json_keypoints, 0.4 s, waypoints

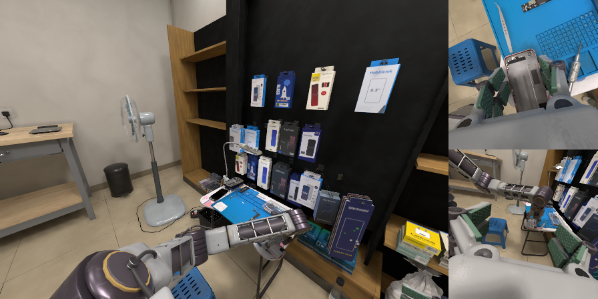R 495 -55 248, 6 98 -17, 99 -8 -13, 112. L 613 320 37, 6 49 -87, 99 -11 1, 66. Camera 89 68 691, 64 69 -33, 73 -68 0
{"right": {"points": [487.5, -172.6, 268.8, 429.3, -49.3, 256.5, 559.8, -60.0, 240.0]}, "left": {"points": [605.9, 260.5, 141.0, 655.9, 314.8, 37.1, 570.5, 324.3, 36.5]}}

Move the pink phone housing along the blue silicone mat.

{"right": {"points": [487.6, -172.3, 268.8, 429.5, -48.9, 256.4, 560.0, -59.6, 240.1]}, "left": {"points": [605.7, 260.7, 139.0, 651.9, 315.4, 35.1, 574.2, 324.1, 34.5]}}
